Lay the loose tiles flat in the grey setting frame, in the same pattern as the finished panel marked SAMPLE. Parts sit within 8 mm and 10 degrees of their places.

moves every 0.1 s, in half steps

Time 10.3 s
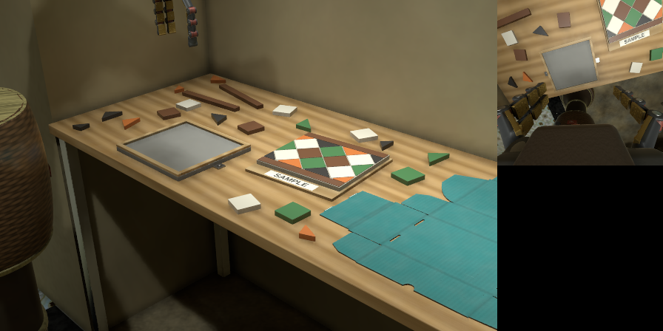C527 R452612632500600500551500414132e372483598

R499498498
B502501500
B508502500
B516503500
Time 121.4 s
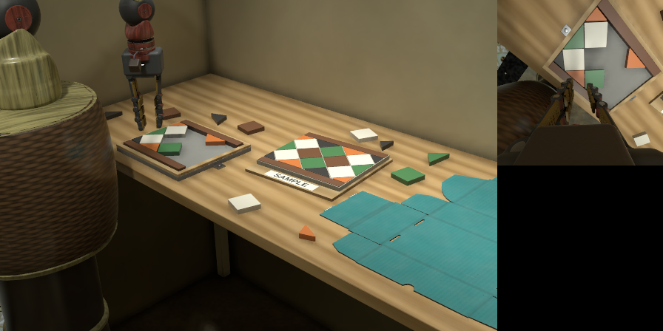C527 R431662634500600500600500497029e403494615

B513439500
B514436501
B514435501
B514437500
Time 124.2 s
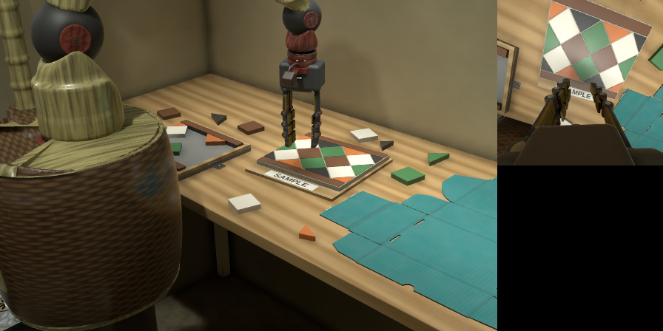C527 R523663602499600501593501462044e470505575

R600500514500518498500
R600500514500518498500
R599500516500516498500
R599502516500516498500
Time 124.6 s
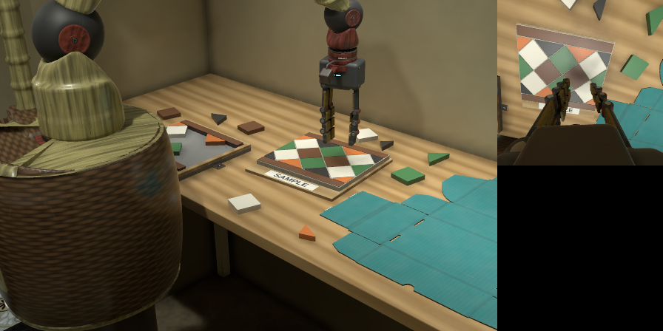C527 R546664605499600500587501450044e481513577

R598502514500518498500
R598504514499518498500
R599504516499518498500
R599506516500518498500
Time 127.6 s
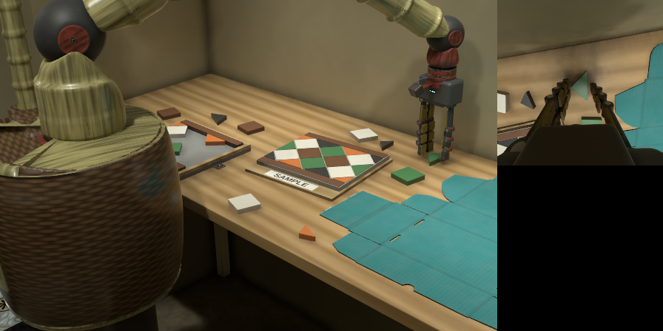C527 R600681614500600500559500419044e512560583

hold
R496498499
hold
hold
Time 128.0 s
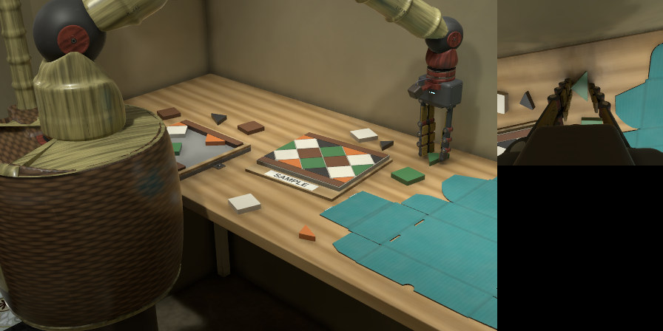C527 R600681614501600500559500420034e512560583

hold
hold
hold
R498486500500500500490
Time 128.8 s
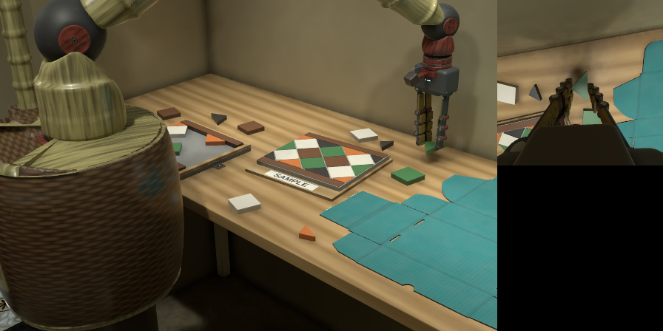C527 R597672615501600500559499420033e509552582

R419448505
R402460505
R398472506500498502500
R396486505
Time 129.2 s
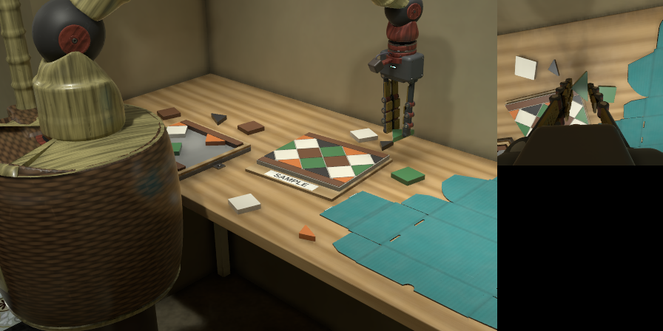C527 R576665616502600500560499420033e498533583

R398492506499498504500
R396496505500498502500
R396496505500496502500
R394496505
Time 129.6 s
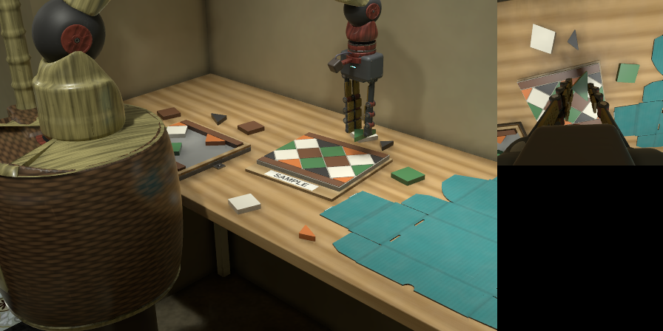C527 R553664618501600500562499421033e487521584

R396496505
R396498505501498502500
R398498506
R396496503500498502500
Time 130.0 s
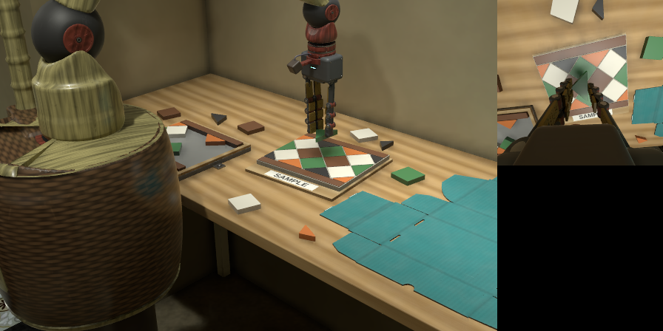C527 R531664620501600500563500422033e476513585

R396496503500496502500
R398498504
R398498504
R398496504500498502500
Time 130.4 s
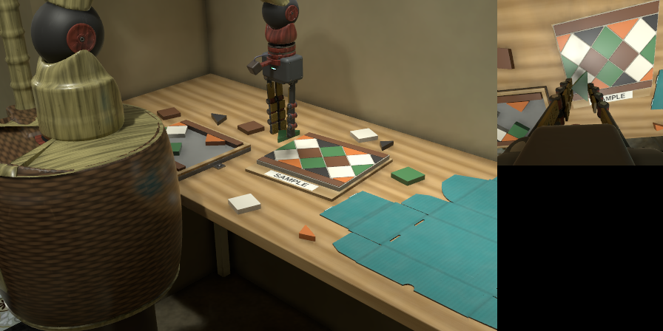C527 R508664621501600500564499423033e464506586

R396498503
R398498506502496500500
R396500503
R398502504501498502500
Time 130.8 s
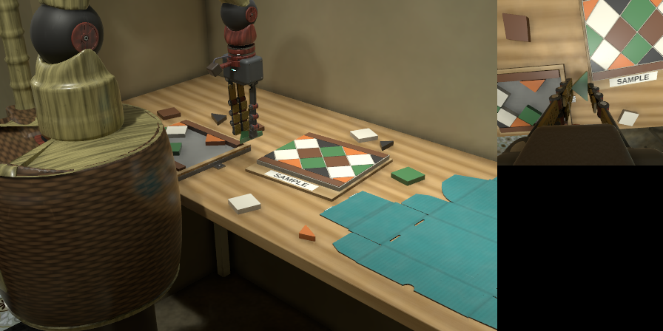C527 R486665623501600500566499425033e453502588

R398506504500498502500
R406512504500498502500
R417520504501498502500
R440526502501498502500
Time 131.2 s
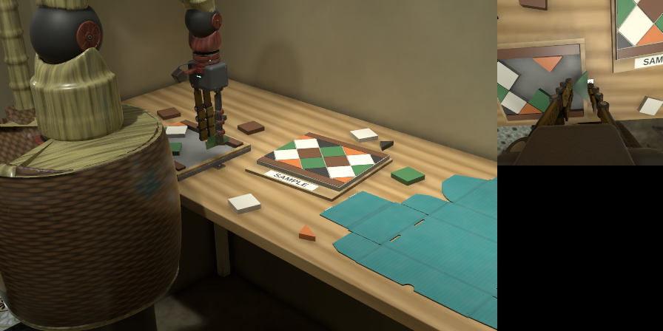C527 R466669624501600500567499426033e444501591

R467528500501498502500
R486522499
R496512499
R500502498
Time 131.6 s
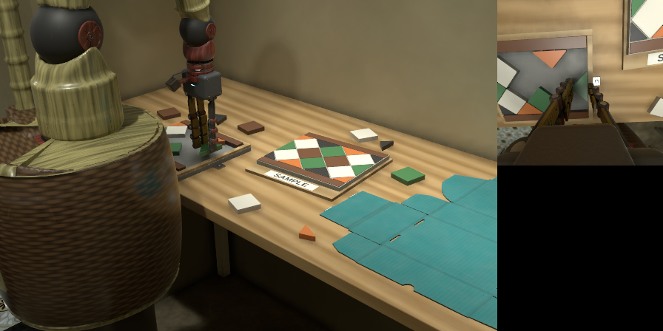C527 R463673624500600500567500426033e444505595

hold
hold
hold
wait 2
R500498498
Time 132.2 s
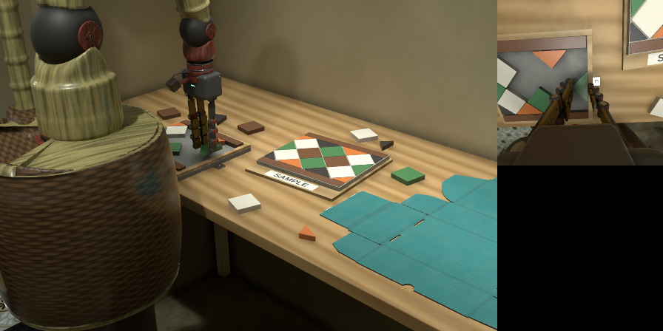C527 R463673624500600500568500426033e444505595

R503498497
hold
hold
hold
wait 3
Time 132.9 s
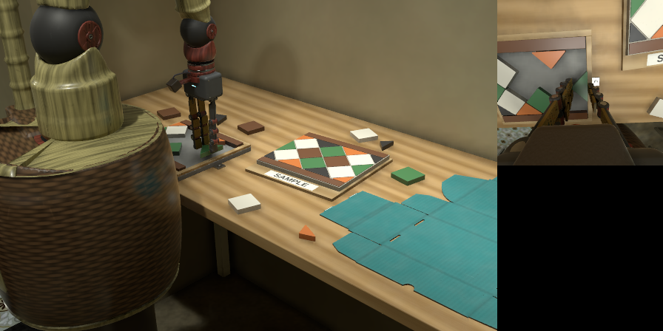C527 R464673624500600500568500426033e444505595

R499498498500498500500
R498500500
R498502500500498500500
R499506498
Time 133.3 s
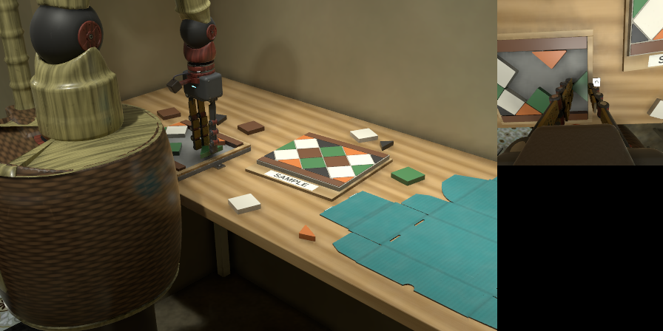C527 R464674625500600500569500427033e444505596

R499508496
R499508496
R499506498
R499506498
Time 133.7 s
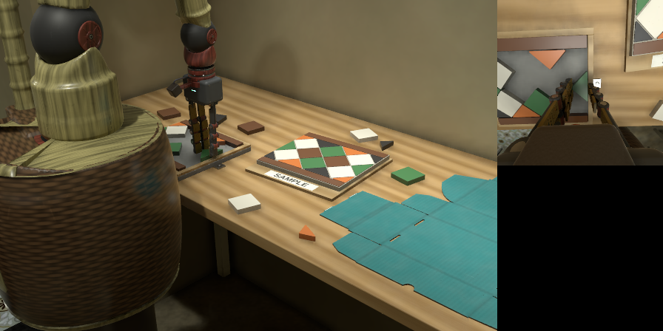C527 R464677624500600500569500427033e445507597

R499504498
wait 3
R500498498500500500510
R500498498500500500508
hold
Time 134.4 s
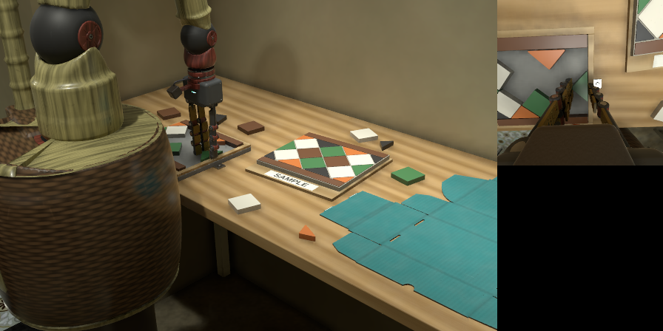C527 R464677624500600500569500427033e446508598

hold
hold
hold
hold
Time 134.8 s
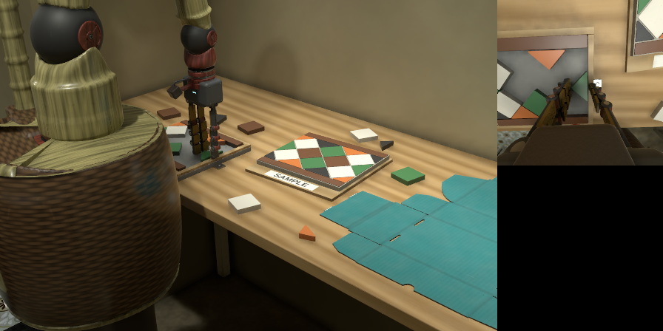C527 R464677624500600500569500427041e446508598

hold
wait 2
R499488498
R499476496
R506462483
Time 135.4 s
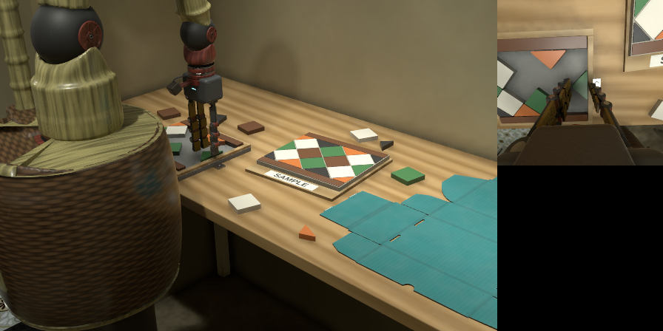C527 R464674624500600500569500427041e445506596

R513454462500500500524
R524458434500502500500
R534468412500506500500
R539480400498510500500
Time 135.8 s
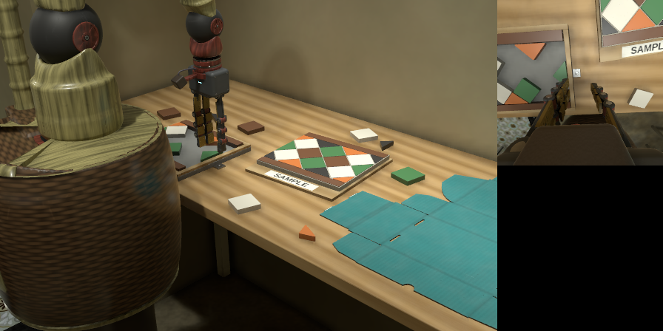C527 R470667609500600501567501425051e445499584

R539488398498514500500
R539494398498516500500
R539498398499516498500
R539504398498516500500
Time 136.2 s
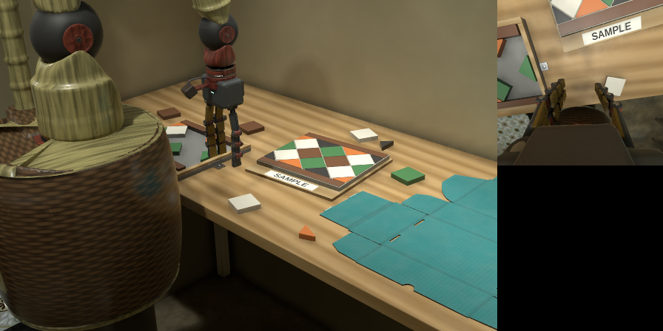C527 R478666587500600501558501418065e450497571

R539510398498516500500
R537520406496516499500
R531528417496516499500
R520536443496516499500
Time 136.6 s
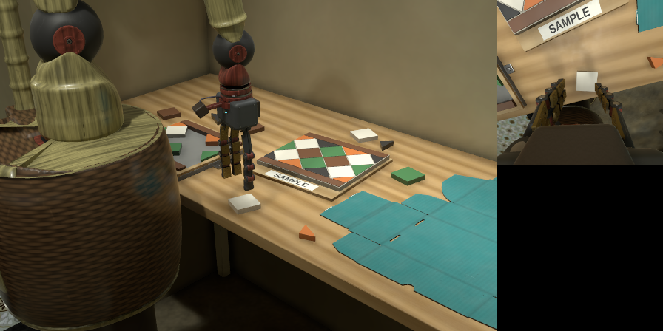C527 R486671569499600501547501412065e459500561

R512536470499514498500
R503528488499510498500
R501516496499506498500
hold
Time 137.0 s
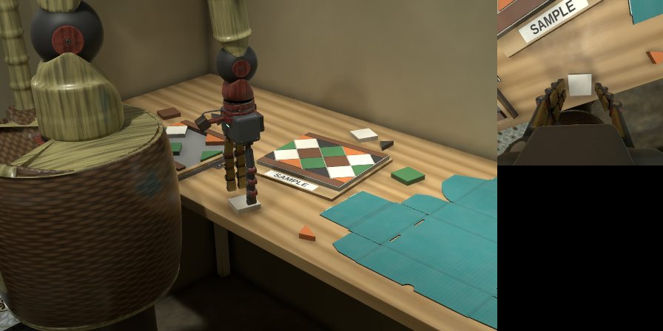C527 R487677567500600500542500409065e465505561

hold
hold
hold
hold
hold
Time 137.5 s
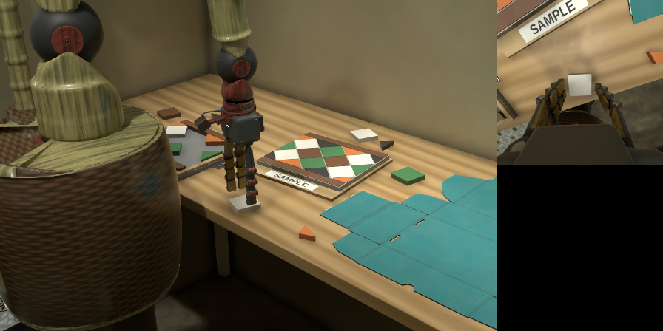C527 R487677567500600500542500409065e465505561

R497506497
R497514497
R497514497500502502500
R498510500500502502481
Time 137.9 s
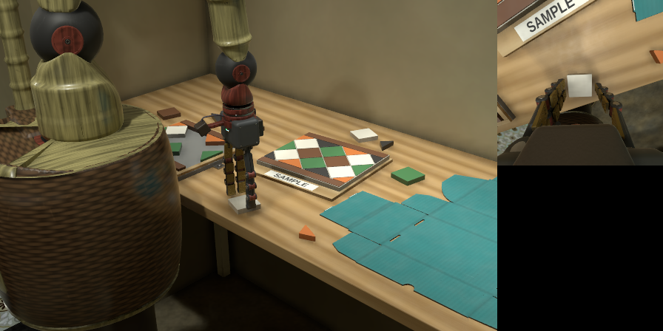C527 R486679566500600500541500409065e467507561

R500506500
hold
hold
R499498498
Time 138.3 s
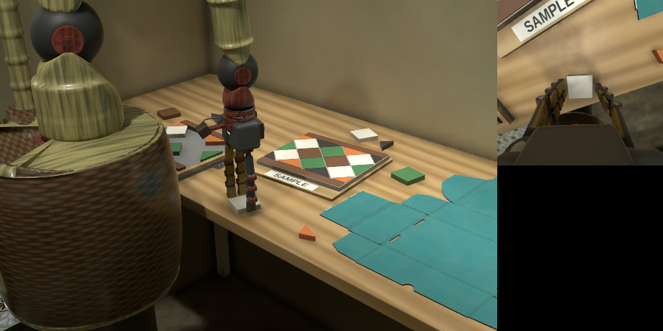C527 R487680566499600499541500409065e468508562

hold
hold
hold
hold
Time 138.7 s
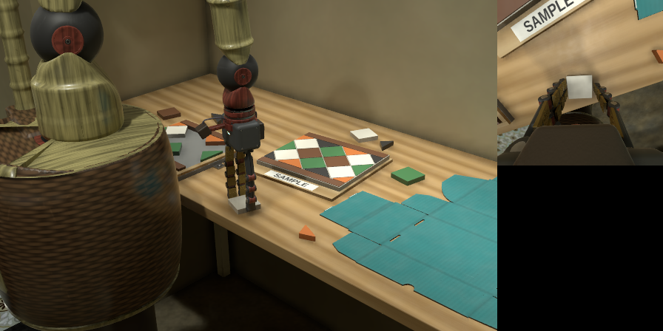C527 R487680566500600499541500409055e468508562

hold
hold
R498488500
R498478501
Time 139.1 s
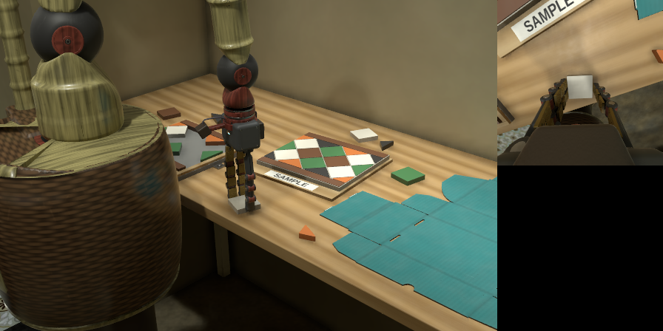C527 R486680566499600499541500409054e468508561

R494462507
R487450518
R475448541500502500500
R465454566500506500500
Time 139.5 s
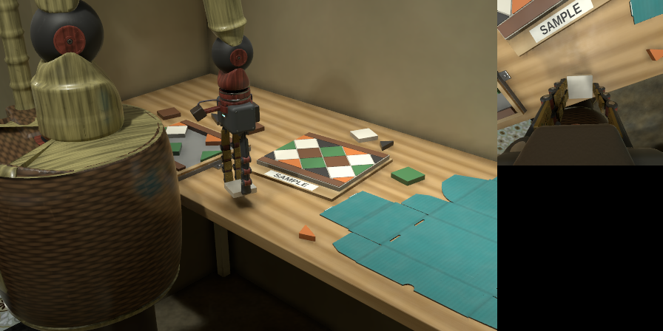C527 R485672569500600499541499409054e458500563

R458468578502510500500
R453480583502514500500
R449488580501518502500
R444492579503520503500
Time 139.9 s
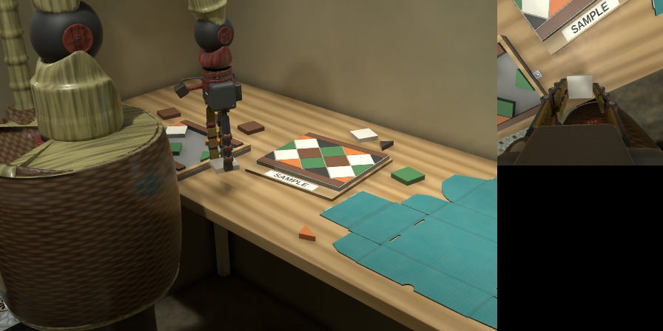C527 R475666589501600498531498405054e448496572

R440496576504520501500
R441498574502520500500
R442502576501518502500
R446506579503518503500
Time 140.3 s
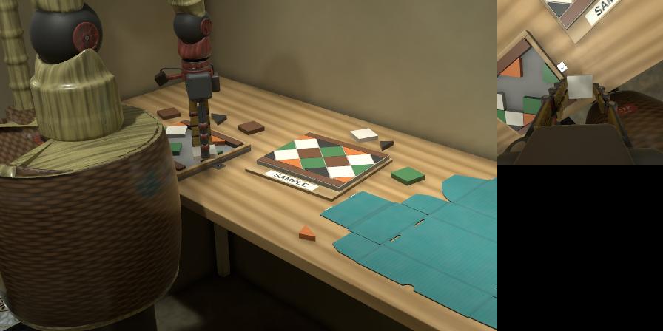C527 R462666606501600499517498401054e441497582

R451510574503520503500
R457516566502520500500
R470522546502518500500
R481526526503518503500
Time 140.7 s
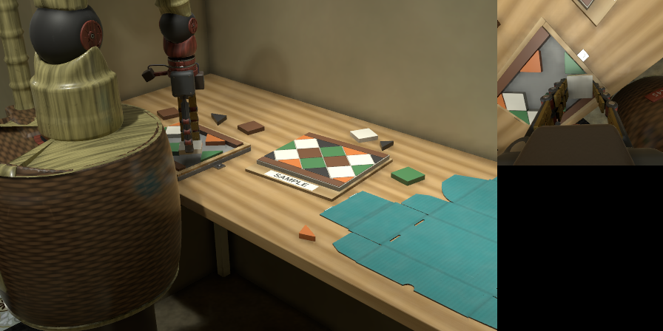C527 R454669619501600499504499400054e437501592

R491520510503514503500
R498512501502506500500
R499504496500502500500
hold
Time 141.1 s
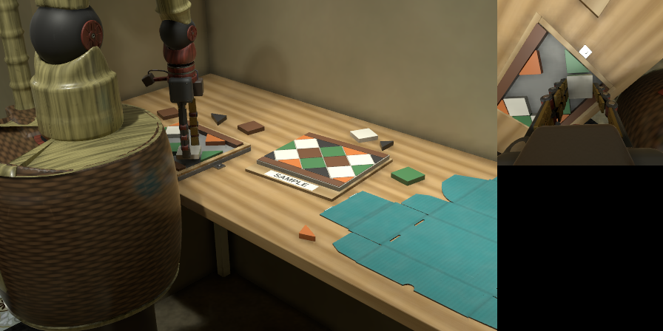C527 R452673621500600500496500400054e438503595

hold
hold
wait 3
R500500500
R500504500500500498500
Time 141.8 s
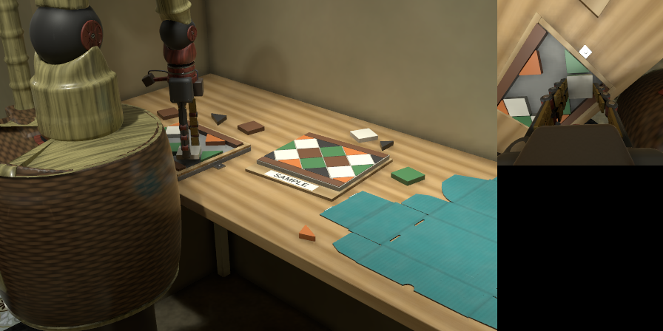C527 R452673622500600500496500400054e438504596

R500506500
R499506498
R499506498
R500506498
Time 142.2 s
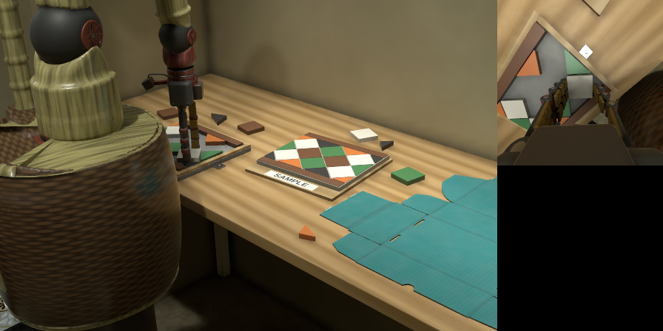C527 R452676622500600500496500400054e439505597

R500506498
R499506496
hold
hold
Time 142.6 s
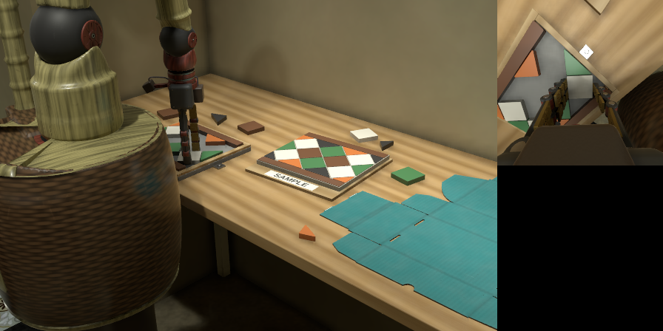C527 R452677622500600500496500400054e439507598

hold
hold
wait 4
R500496498500500500510
R500496498500500500507
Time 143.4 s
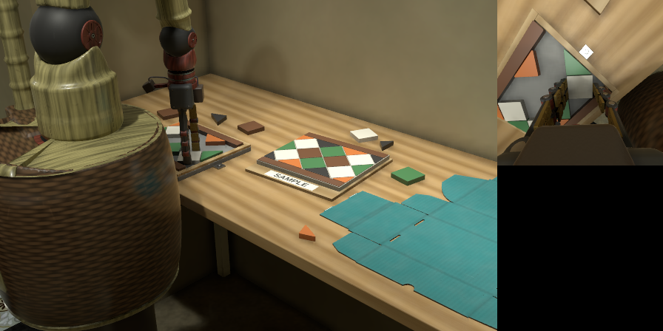C527 R452677622500600500496500400054e439507598

hold
R499498498
hold
hold
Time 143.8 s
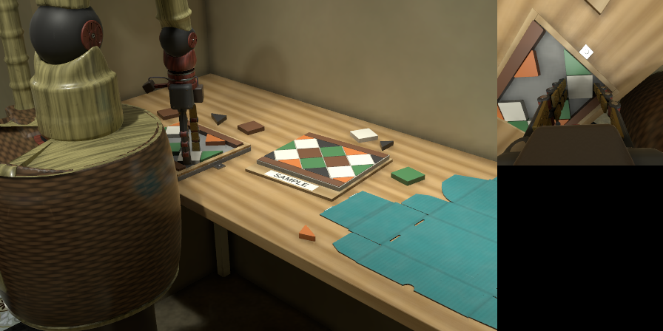C527 R452678622500600500496500400061e439507599

hold
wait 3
R499488498
R500476498
R514462501
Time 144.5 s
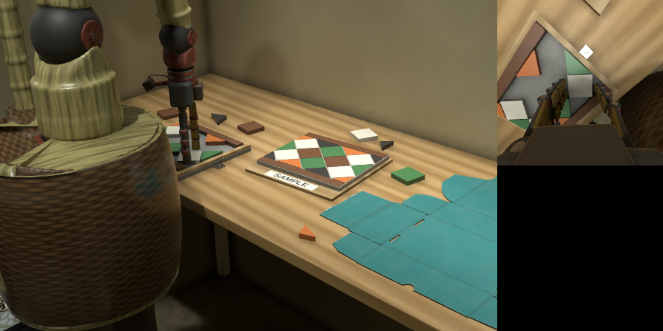C527 R452675622500600500496500400061e439505597

R532452506500498500504
R560454517
R583464522500498500500
R597476526500496500500
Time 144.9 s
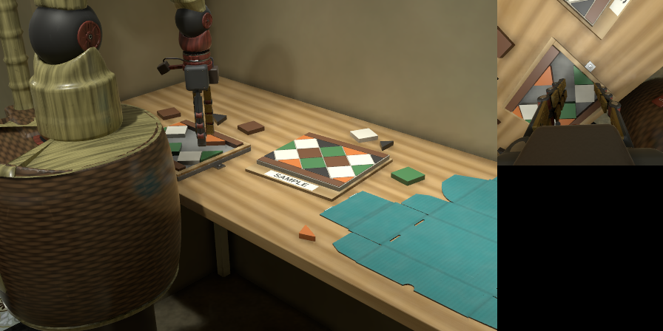C527 R464667625500600500498500400061e442500592

R599484526500494500500
R599490526500492500500
R599492526500492498500
R597494524500492498500
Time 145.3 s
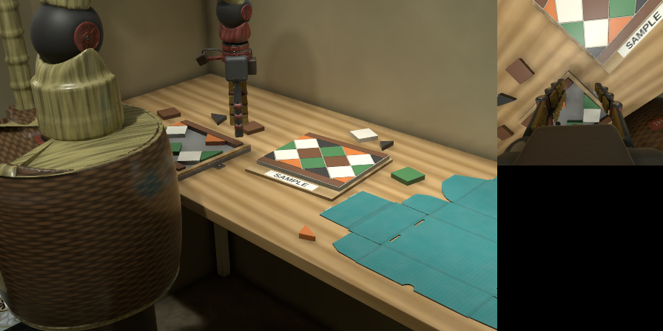C527 R486665631499600500503500400065e453503593

R597496524500492498500
R599496526500490498500
R601496527500490498500
R599496526500492498500
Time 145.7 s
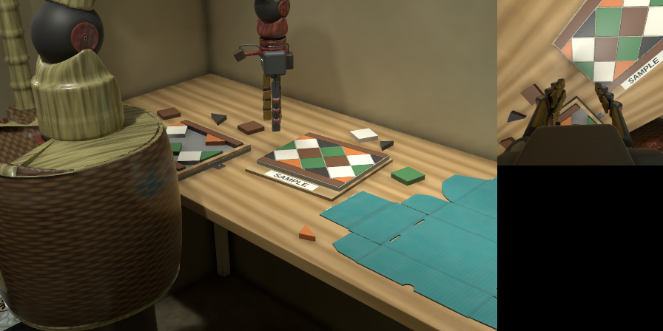C527 R508665637499600500510500400065e464510595

R597496526500492498500
R599496526501492496500
R599498524501492496500
R599498524500492498500
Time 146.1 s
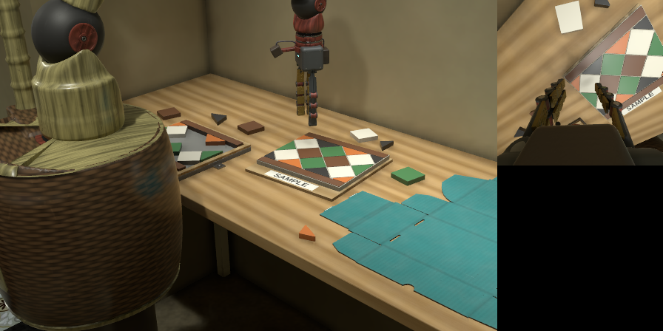C527 R530665643500600500516500401065e474518598

R599500526500492498500
R597506526500492498500
R595512525502492499500
R587522523502492499500
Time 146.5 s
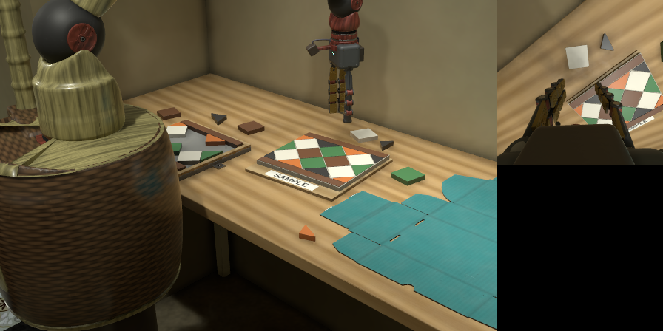C527 R552667649499600499522500402065e486530601

R574530518500492498500
R549536512500492498500
R523536506501492496500
R506526499
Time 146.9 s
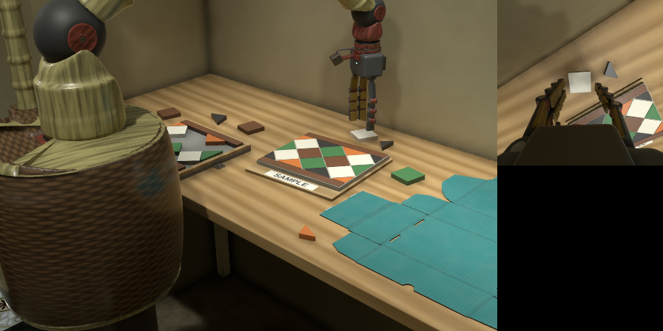C527 R564675652499600499528499404065e493543603

R500510498502498499500
R499502498
hold
hold
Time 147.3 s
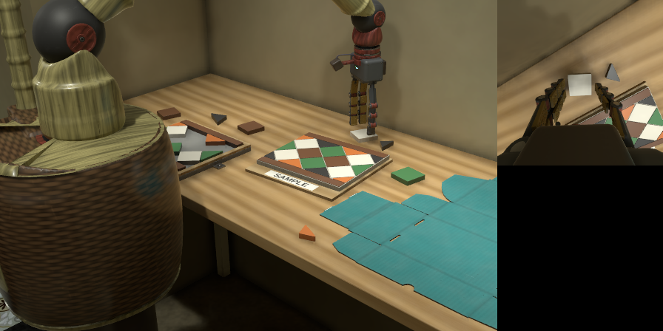C527 R564677652500600500529500404065e493544604

hold
hold
hold
R497496495
hold
